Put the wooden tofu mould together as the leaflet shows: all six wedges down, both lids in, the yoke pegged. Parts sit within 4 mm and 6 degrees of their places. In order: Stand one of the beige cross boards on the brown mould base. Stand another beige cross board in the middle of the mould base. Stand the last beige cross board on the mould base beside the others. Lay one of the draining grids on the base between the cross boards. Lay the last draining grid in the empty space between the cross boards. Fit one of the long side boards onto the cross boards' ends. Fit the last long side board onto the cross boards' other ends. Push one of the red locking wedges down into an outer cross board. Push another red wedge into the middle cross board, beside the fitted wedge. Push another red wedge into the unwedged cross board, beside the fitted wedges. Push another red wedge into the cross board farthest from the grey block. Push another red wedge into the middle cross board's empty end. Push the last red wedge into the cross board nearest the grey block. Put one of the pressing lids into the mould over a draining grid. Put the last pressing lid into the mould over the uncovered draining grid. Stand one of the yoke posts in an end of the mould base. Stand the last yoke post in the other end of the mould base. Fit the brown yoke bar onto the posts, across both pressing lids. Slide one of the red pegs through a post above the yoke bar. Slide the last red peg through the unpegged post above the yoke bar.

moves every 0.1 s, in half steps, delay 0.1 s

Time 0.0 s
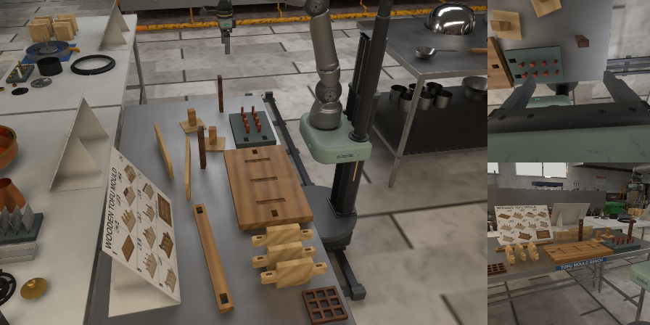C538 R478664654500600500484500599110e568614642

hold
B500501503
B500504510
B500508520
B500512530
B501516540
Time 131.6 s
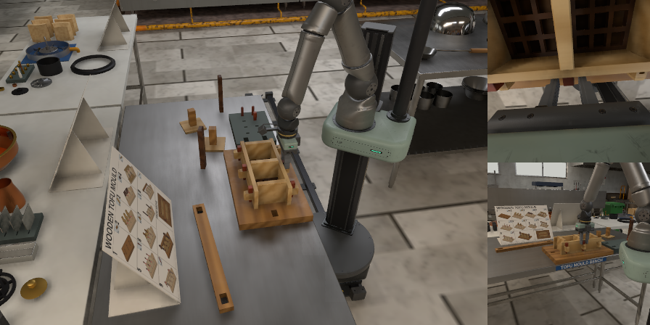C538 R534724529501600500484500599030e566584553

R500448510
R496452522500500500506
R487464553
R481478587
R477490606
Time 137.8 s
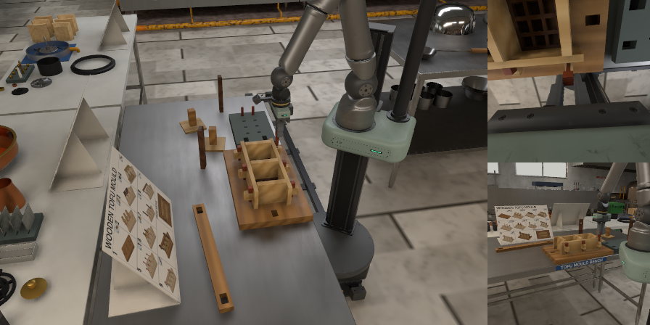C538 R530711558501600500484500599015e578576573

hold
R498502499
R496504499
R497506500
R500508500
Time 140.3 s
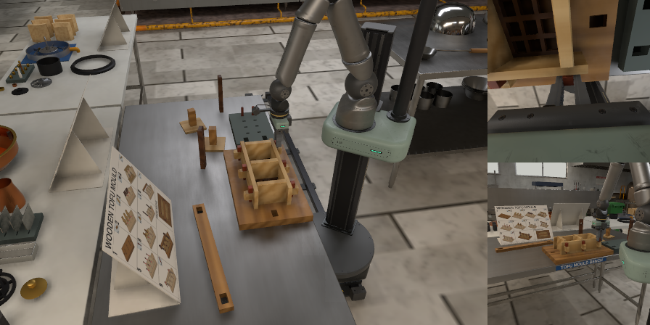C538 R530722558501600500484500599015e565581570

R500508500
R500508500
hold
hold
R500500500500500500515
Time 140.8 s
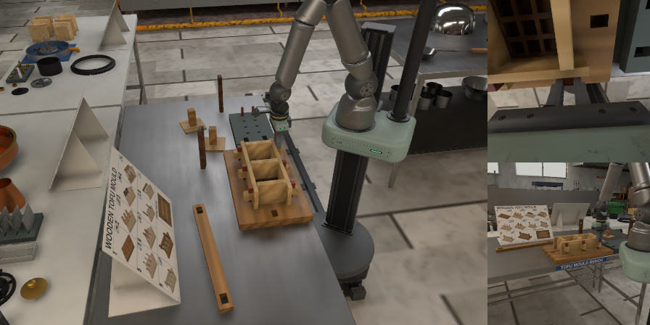C538 R530724558500600500484500599015e563582570

hold
hold
hold
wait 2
R502480501
R500458500
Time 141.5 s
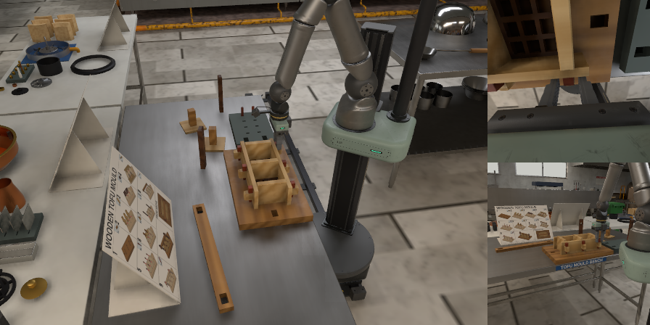C538 R530724558501600500484500599030e563582570

R495448504
R484448508500502500528
R456460521500504500500
R429476536500504500500
R409492546500506500500
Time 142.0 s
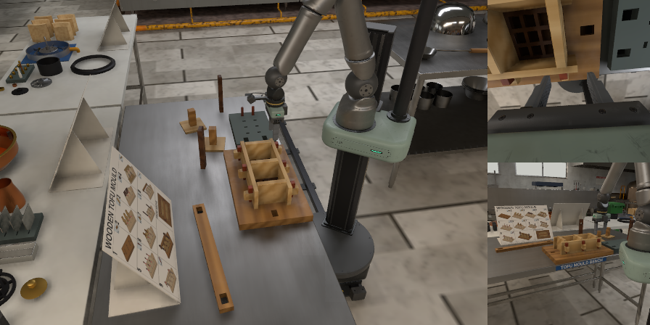C538 R521711563500600500486500599058e572578574

R403500551500508500500
R400508552500510500500
R401514550500510500500e432534526
R403516551502510501500
R401516553500510503500
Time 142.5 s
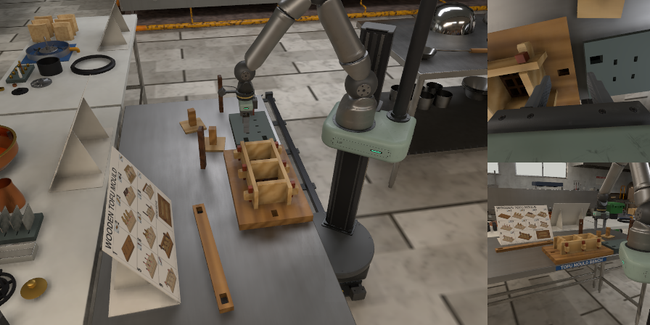C538 R496713575501600500494500600058e557585579

R401516550500508503500
R404516550500508500500
R414514543500506500500
R426512537500504503500
R449508527500504503500
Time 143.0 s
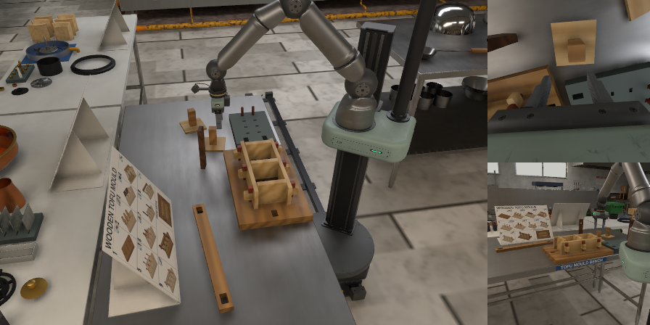C538 R471717588501600500501500600058e540598584

R468506516
R484502508
hold
hold
hold
R500516500
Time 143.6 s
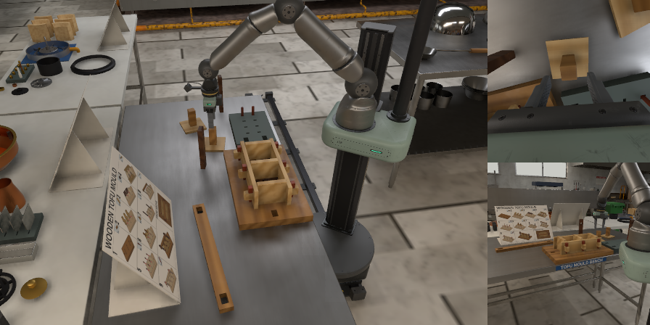C538 R465718591500600500502500600058e536603586

R500534500
R500546500
R500548500
R500538500
R500526500
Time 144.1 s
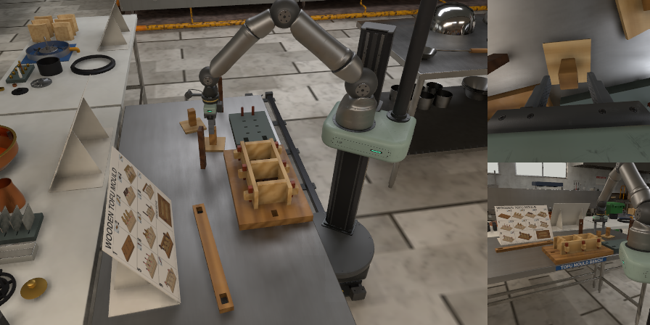C538 R465728591500600500502500600058e531608586

R501512498
hold
hold
R500500500500500500460
R500500500500500500460
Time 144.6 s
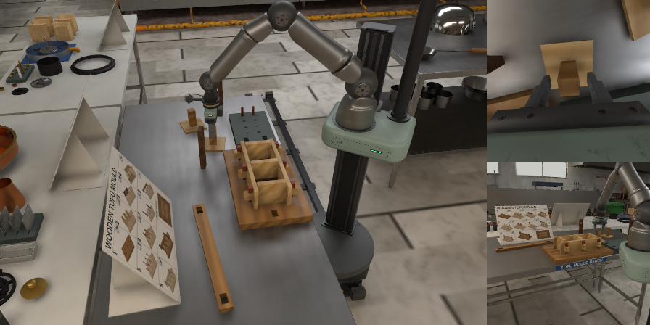C538 R465730591500600500502500600058e530609586

R500500500500500500460
hold
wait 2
R500478500500502500500
R501452498500506500500
R505424494500518500500e535460494
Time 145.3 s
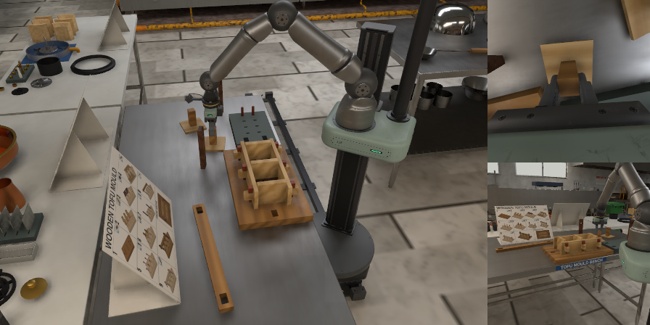C538 R465729591500600500503500600030e531608586

R510406487500528500500
R523404477500536500500
R535412464500544500500
R544426453500548500500
R551442446498548499500
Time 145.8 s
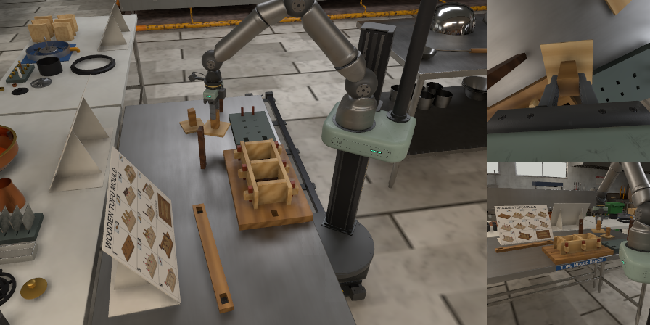C538 R469705586499600500531500595030e544595581

R558460438498550499500
R560472435501552498500
R561484434501552498500
R562492432500552500500
R566496430500550500500
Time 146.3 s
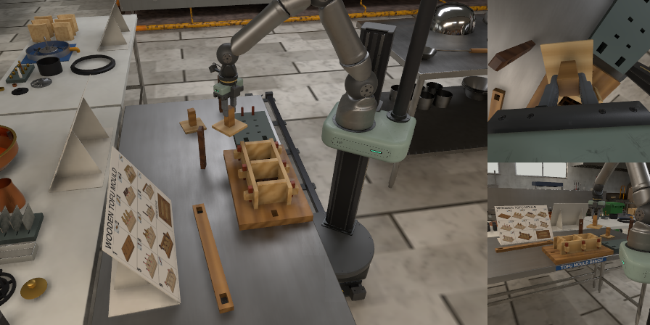C538 R485695569500600500572500570030e559584571

R568498428498550499500
R569502427498548499500
R568506428500544500500
R564508430500536500500
R555510441500526500500
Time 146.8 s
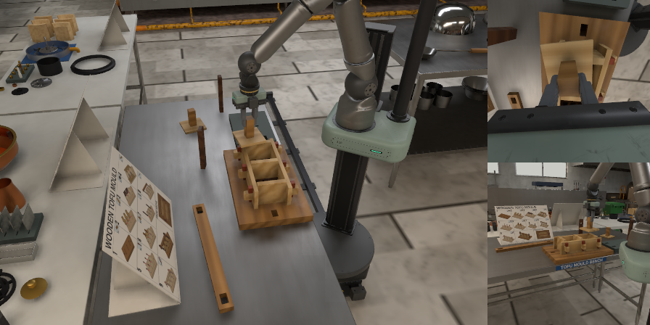C538 R504695550499600500595500530030e573579564

R538516461500516500500
R520518480498508499500
R506512492498504499500
hold
hold
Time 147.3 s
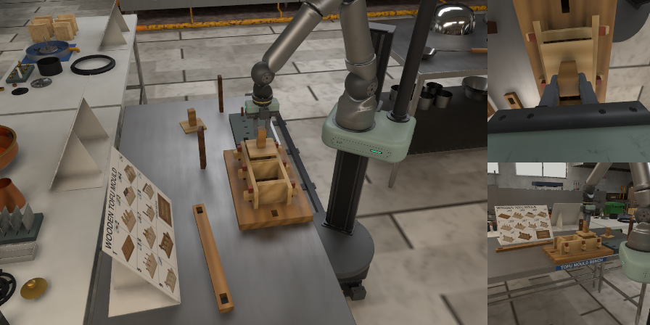C538 R513699540500600500599500516030e576578561

hold
hold
R502500501
R502504501
R502506501
R500508500
